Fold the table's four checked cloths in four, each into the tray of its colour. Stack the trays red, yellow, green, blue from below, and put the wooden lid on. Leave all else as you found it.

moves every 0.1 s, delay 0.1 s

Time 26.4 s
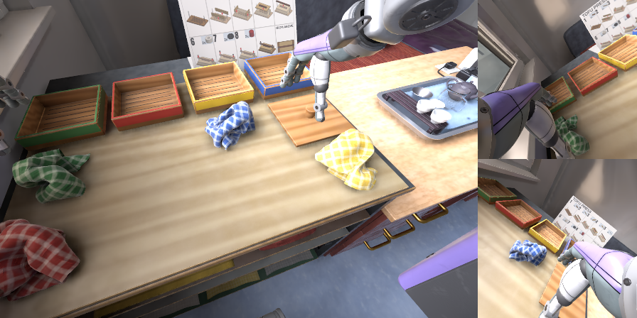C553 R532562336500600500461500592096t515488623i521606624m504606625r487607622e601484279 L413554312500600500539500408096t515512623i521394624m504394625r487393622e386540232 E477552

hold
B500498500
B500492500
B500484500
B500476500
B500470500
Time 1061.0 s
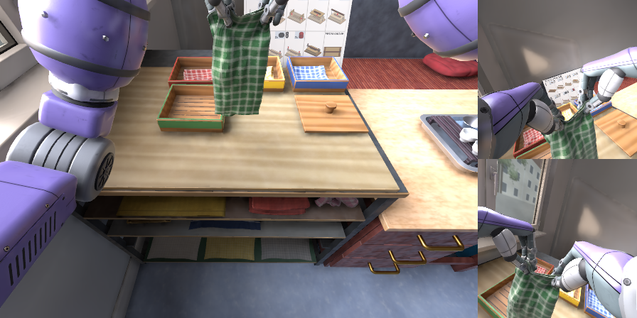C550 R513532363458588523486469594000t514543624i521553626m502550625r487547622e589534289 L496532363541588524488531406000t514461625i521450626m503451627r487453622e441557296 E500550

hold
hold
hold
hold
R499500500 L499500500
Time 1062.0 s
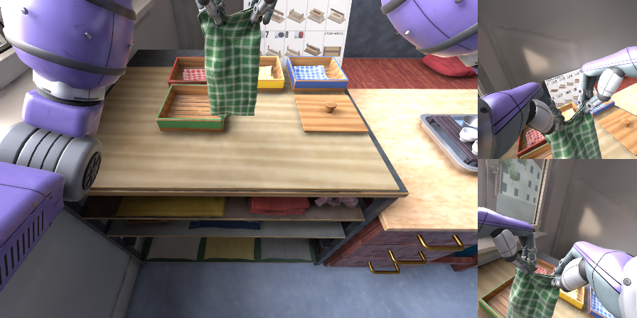C550 R508532365459588523486469594000t514543624i521553626m502550625r487547622e586534291 L491532365541588524487532406000t514461625i521450626m503451627r487453622e438556296 E500550

R472501509501501500500 L472501509500501500500
R472501509501501500500 L473501509501501500500
R472501508 L473502509501501501500
R472501508501500500500 L472502509501501501500
R472501509501500500500e476494507 L472501508
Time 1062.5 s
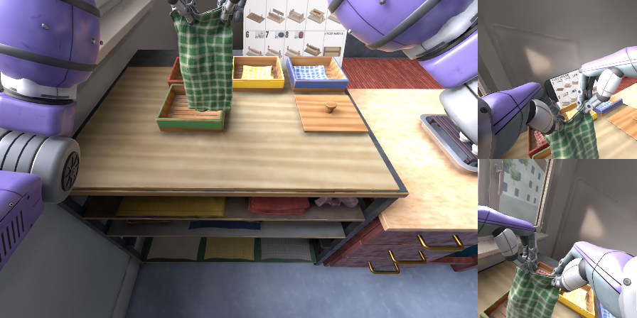C550 R493532370459588525487468594000t514543624i521553626m502550625r487547622e574533297 L476532370541588524485533407000t514461625i521450626m503451627r487453622e430556294 E500550

R472502509502501499500 L472501508501501500500
R473501508 L474501509
R477501506 L478502508
R484500505 L484501505
R492501502 L492500502
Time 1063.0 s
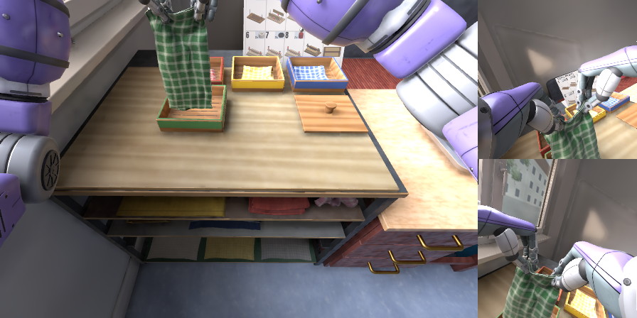C550 R481533374460588526487466593000t514543624i521553626m502550625r487547622e561531300 L464533374541588525484534407000t514461625i521450626m503451627r487453622e425555292 E500550

hold
R500500500
hold
hold
hold
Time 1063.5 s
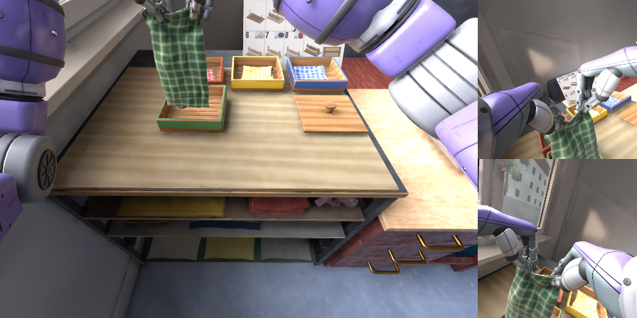C550 R479533374460588527487466593000t514543624i521553626m502550625r487547622e559530300 L462533375541588525484534407000t514461625i521450626m503451627r487453622e424555292 E500550

hold
hold
hold
hold
L500500500500501500500
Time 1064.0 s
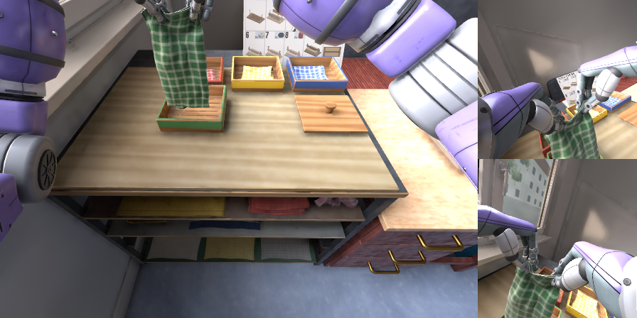C550 R479533374460588527487466593000t514543624i521553626m502550625r487547622e559530300 L462533375541588525484534407000t514461625i521450626m503451627r487453622e424555292 E500550

hold
R500501500
R501503501 L500503501
R501506502 L500506502
R501510503 L501510503
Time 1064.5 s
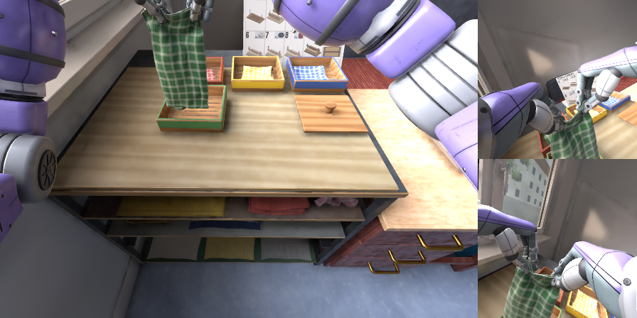C550 R479534375460588527487466593000t514543624i521553626m502550625r487547622e559531300 L462534375541588525483534407000t514461625i521450626m503451627r487453622e424555292 E500550

R500512504 L501512503
R500513503 L500514502501500500500
R500513501 L500513501
R501514499 L500514500
R500514499 L500514499
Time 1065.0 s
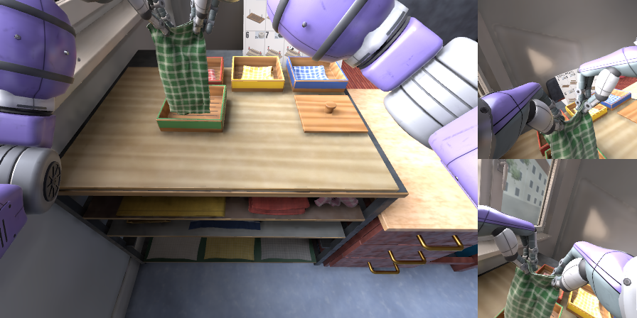C550 R479540376460588527487466593000t514543624i521553626m502550625r487547622e559534300 L463540376541587526483535408000t514461625i521450626m503451627r487453622e424559290 E500550

R500514499 L500514499
R500513500e504505499 L499513500
R500513502501500501500 L500514503
R500512505502500501500 L500512506501500500500
R500510508 L501509508502500500500
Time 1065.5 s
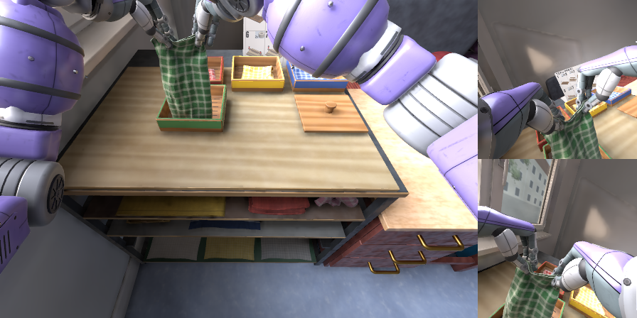C550 R479547376459587528487465593000t514543624i521553626m502550625r487547622e561538299 L462547376541587526483535408000t514461625i521450626m503451627r487453622e423563288 E500550

R500508510502500500500 L500508510503500500500
R500505512503500500500 L500506512503500499500
R501504513504500500500 L500505512504500499500
R501505513504500501500 L500504512504500499500
R500506512504500501500 L500506512504500500500
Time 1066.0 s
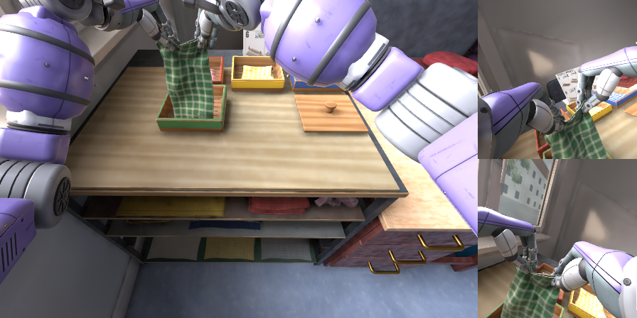C550 R479550382459586532487460591000t514543624i521553626m502550625r487547622e559540299 L463550382542585531484540410000t514461625i521450626m503451627r487453622e425564288 E500550

R500507512504500501500 L500506512504500499500
R500507511505500500500 L500508511504500499500
R500508511505500501500 L500508511505500499500
R500509510504500501500 L500509511505500500500
R500509510504500501500 L500509510504500500500
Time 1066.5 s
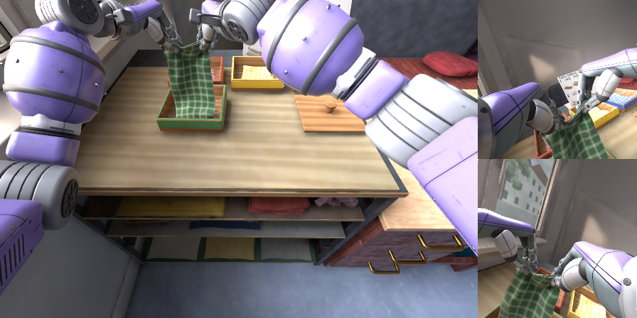C550 R479554388458582538488453587000t514543624i521552626m502550625r487547622e557543299 L463554388543582537484547413000t514461625i521450626m503451626r487453622e427566288 E500550

R500509510505500501500 L500510509504499499500
R500510510505500501500 L500510509504499499500
R500511509504500500500 L500511509505500499500
R500511509504500500500 L500510509505500499500
R500511508504501501500 L500511509504500499500
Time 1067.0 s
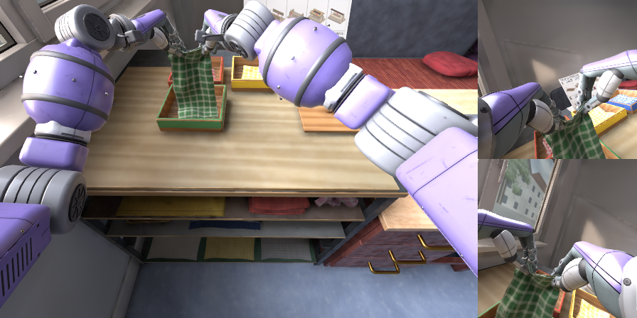C550 R479559393457579544488447584000t514543624i521552626m502550625r487547622e555547298 L463559393544579543485554417000t514461625i521450626m503451626r487453622e429568288 E500550

R500511508504501501500 L500511508504500499500
R501511507504500501500 L500511507504500499500
R501511507504500501500 L500512507504500500500
R500512507504500501500 L500511507503500500500
R500512507503500500500 L500512506503500500500
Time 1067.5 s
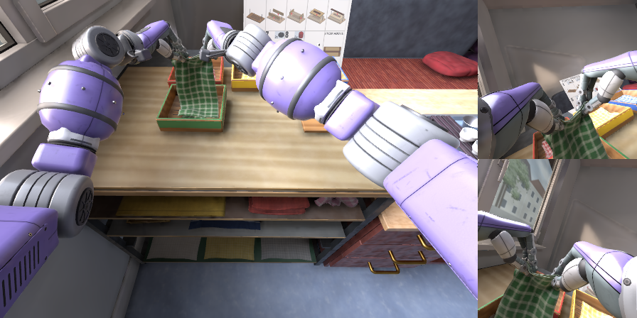C550 R479565397456575550489441580000t514543624i521552626m502550625r487547622e552551297 L463565398545575548485560421000t514461625i521450626m503451626r487453622e431570287 E500550

R500512506503500500500 L500512506503500499500
R500512505503500500500 L500513505503500499500
R500513505503500501500 L500512505503500499500
R500513505503500501500 L500513505503500500500
R500513504 L500513505503500500500
